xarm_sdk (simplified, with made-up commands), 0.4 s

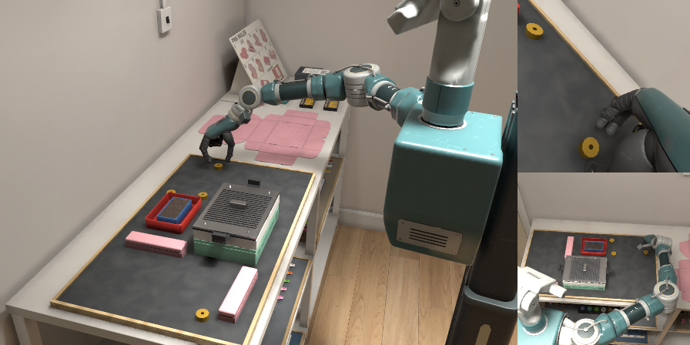R 682 -349 48, -1 0 -100, 92 39 0, 40, tips 15 20 124, 24 74 125, 6 74 126, -9 40 66, -21 39 59. Base. Camera 20 855 743, 35 -81 -48, -91 -41 2
arm.set_servo_cartesian([682.5, -349.2, 48.3, -179.8, -0.4, 112.9])
arm.set_gripper_position(352)
arm.move_thumb(14.9, 19.5, 124.4)
arm.move_index(23.8, 74.4, 125.2)
arm.move_middle(6.0, 74.1, 125.7)
arm.move_ring(-9.4, 40.2, 65.8)
arm.move_little(-21.2, 38.9, 59.3)
base.move(0.0, 0.0, 0.0)

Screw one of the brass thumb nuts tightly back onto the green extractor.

arm.set_servo_cartesian([684.1, -348.4, 34.0, -179.7, -0.4, 112.4])
arm.set_gripper_position(347)
arm.move_thumb(14.9, 20.5, 124.4)
arm.move_index(23.8, 73.4, 125.2)
arm.move_middle(5.9, 73.1, 125.2)
arm.move_ring(-9.5, 40.3, 65.3)
arm.move_little(-21.0, 38.9, 59.4)
